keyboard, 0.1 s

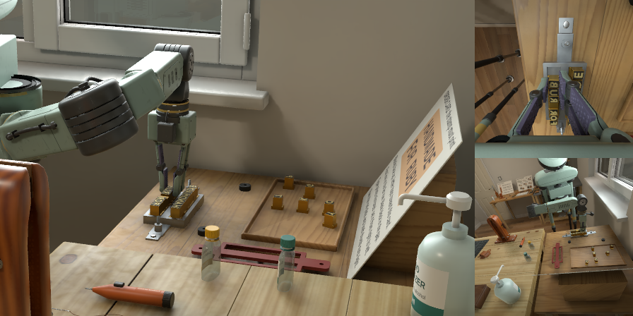R -111 542 1483, 0 100 0, 97 0 -22, 18. Base. Camera 585, 1 31 95, 100 -4 0

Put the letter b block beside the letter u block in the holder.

> a1 z10
